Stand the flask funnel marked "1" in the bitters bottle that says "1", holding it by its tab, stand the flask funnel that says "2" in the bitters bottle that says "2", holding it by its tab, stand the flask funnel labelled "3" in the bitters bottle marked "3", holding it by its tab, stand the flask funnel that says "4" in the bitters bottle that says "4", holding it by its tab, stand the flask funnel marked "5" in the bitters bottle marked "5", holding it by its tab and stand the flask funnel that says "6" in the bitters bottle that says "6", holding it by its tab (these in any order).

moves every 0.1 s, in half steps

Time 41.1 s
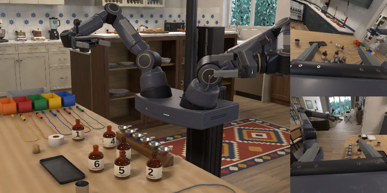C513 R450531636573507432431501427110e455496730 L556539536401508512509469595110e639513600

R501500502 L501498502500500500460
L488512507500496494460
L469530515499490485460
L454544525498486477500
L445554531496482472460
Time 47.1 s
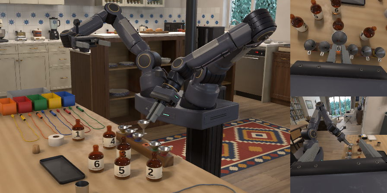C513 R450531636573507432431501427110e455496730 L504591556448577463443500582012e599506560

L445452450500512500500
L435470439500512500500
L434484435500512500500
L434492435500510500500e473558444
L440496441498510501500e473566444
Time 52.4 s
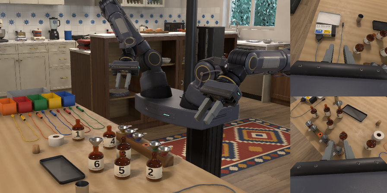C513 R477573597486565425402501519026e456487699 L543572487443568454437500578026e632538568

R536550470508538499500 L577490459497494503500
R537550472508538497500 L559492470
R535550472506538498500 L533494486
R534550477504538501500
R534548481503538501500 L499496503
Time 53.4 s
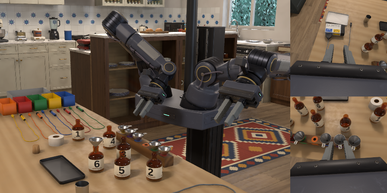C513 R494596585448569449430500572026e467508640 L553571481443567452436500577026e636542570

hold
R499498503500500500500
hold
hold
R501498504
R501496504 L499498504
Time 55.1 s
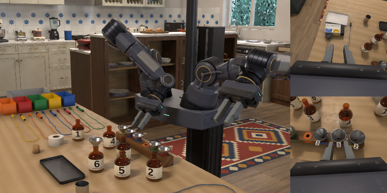C513 R492609584448569449430500572026e467517634 L553571482443567452436500577026e636542570

R498508501
hold
hold
R499498503500502500484
hold
hold
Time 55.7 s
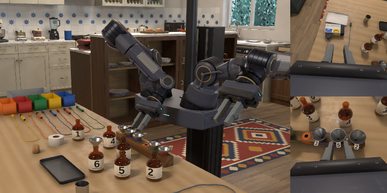C513 R491610583448569450431500572026e467518633 L553571482443567452436500577026e636542570

hold
hold
hold
hold
hold
R501484502
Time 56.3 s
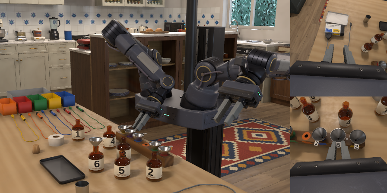C513 R491610583448569450431500572012e467518633 L553571482443567452436500577026e636542570

R501466502
R501446502500498500500e491468527
R499432498500496500500e487462535
R497420480500492500500
R495418457500488500500
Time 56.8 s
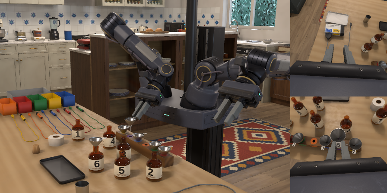C513 R491596581449569448429500570012e465508641 L553571482443567452436500577026e636542570

R493438434500486500500
R493456415499484498500
R491476405499482498500
R491490401497480499500
R491496401498478501500
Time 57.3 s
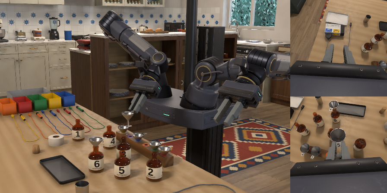C513 R489586562457570442420501560012e463509642 L553571482443567452436500577026e636542570

R490498403500480500500
R493500405499482498500
R494500407497484499500
R494498419498488501500
R495498440498492501500
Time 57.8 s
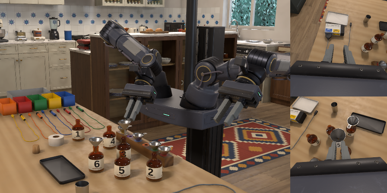C513 R487586533468570436411501546012e466519634 L553571482443567452436500577026e636542570

R499500468
hold
hold
hold
R498498477
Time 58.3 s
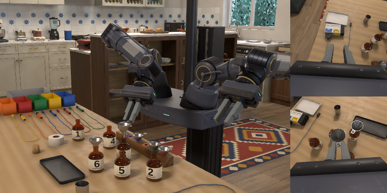C513 R486586529469570435410501544012e467521632 L553571482443567452436500577026e636542570

R497500452499500503500
R499504439498502505500
R500506441
R500512453497502503500
R499520473
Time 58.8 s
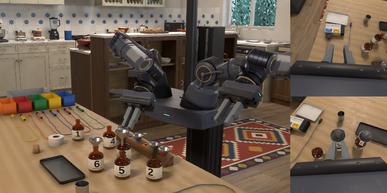C513 R486588514466568435411500545012e476530623 L553572482443567452436500577026e636542570

R500524489 L499496504
R499522498
R499522503
R499524504
R501524504
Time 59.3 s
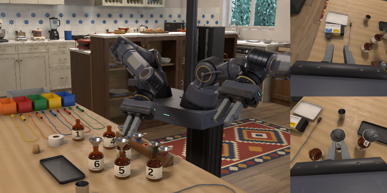C513 R486594513466568435411499546012e477534622 L553571482443567452436500577026e636542570

R501522504
R499514503
hold
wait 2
R501498504500500500514
hold
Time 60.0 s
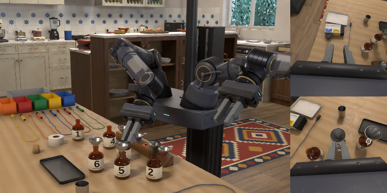C513 R486598513466567434411499545012e477536621 L553571482443567452436500577026e636542570

hold
hold
hold
hold
hold
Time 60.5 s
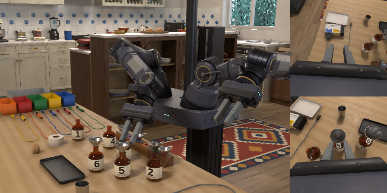C513 R486598513466567434411499545026e477536621 L553571482443567452436500577026e636542570

hold
R508478516
R519458534500502500500
R536454553502512499500
R552464566502524499500
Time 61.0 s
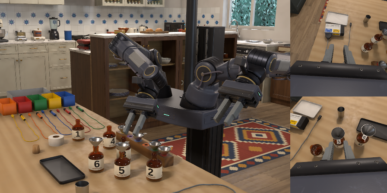C513 R490592519464568436413499548026e477529623 L553571482443567452436500577026e636542570

R561478567501532497500
R559490563503536497500e550488490
R558500560503538497500e554502485
R557506558503538497500e560506482
R560514559503538497500
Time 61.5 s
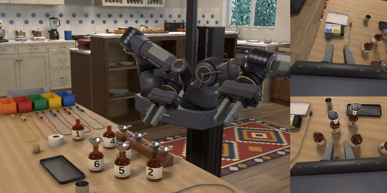C513 R504589533449570449429500571026e489524622 L553571482443567452436500577026e636542570

R557522558504538499500
R552538554502534499500
R546552549502532499500
R529554532502522499500
R514546516501514497500
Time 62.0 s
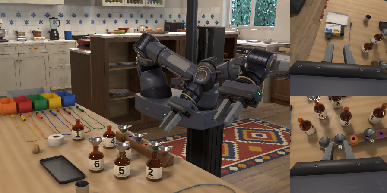C513 R518600547437571469456499590026e503531618 L553571482443567452436500577026e636542570

R505528507
R501508504500502500500
hold
hold
R494514500
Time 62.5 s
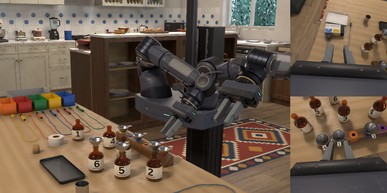C513 R518604547437572472458499591026e504534617 L553571482443567452436500577026e636542570

R489528498
R487532498
R492524501
R496512501
hold
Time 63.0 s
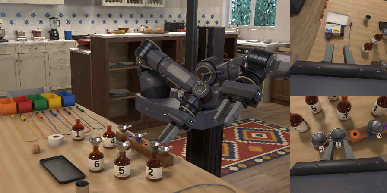C513 R516610547437572472459499591026e503537616 L553571482443567452436500577026e636542570

hold
hold
R501498502500500500485
hold
hold
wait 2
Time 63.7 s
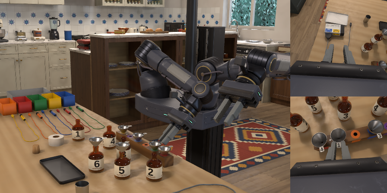C513 R516610546437572472459499591013e503537616 L553571482443567452436500577026e636542570

R499498504500500500497
hold
hold
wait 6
R499484504
R499468504
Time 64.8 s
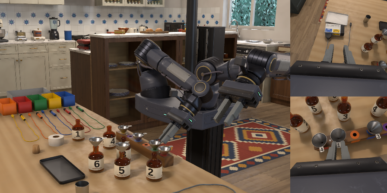C513 R516608547437572472458499591011e503537616 L553571482443567452436500577026e636542570

R499448503
R496434506500498500500
R482422515500494500500
R463420526500492500500
R442434538500490500500
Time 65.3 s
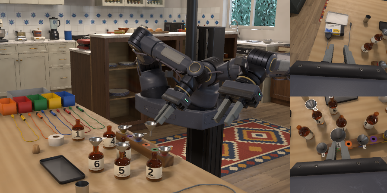C513 R510590550438572469454499589011e496524620 L553571482443567452436500577026e636542570

R427452550500490500500
R416476556500488500500
R412488558500486500500
R414496557502486499500
R412496558502486499500e414474563
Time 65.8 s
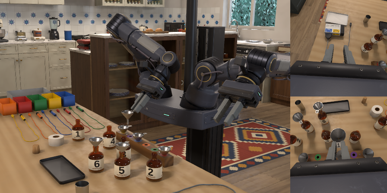C513 R488586564443572461443499582011e473511635 L553571482443567452436500577026e636542570

R411498558502486499500
R412500558500486500500
R414498557500488500500
R414498557500488500500
R414498557500490500500
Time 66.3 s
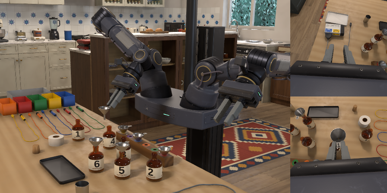C513 R467586577448572455434499575011e453504656 L553571482443567452436500577026e636542570

R419500553501490502500
R430500547503492501500e465492573
R445498537502496499500
R471498519
R490498508
